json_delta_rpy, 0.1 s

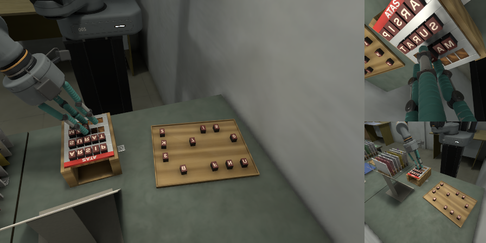R 528 -54 117, 1 39 -92, -1 -92 -39, 26. Camera 1000 28 562, -65 27 -71, 34 94 5

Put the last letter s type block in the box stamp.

{"arm": {"position": {"x": 0.1, "y": -0.1, "z": -2.4}, "grip": 0.17}}
